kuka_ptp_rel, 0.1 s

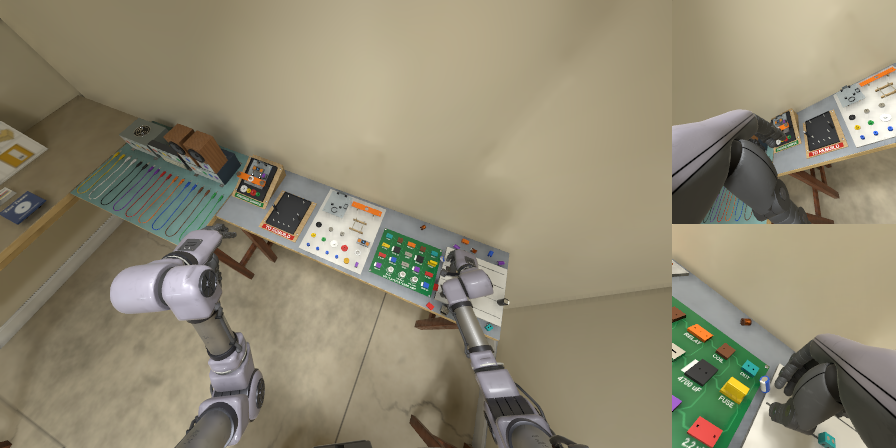R joints -10 22 84 -4 -40 42, 416 -474 68, 5 -2 -100, 87 -49 6, 17, tips 15 31 124, 22 63 125, 5 63 125, -11 40 66, -27 38 59. L joints 8 -1 139 2 -106 -9, 428 265 373, 7 6 -100, -99 15 -6, 96, tips 15 12 123, 26 -105 124, 5 -106 125, -16 -106 122, -40 -102 103. Torso joints 738. Base. Head -6 64. Camera 221 -6 930, 43 -4 -90, -10 -100 0

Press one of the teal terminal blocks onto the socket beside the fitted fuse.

R: PTP_REL {A1 -1.35, A2 2.92, A3 -0.48, A4 3.10, A5 1.47, A6 0.06}
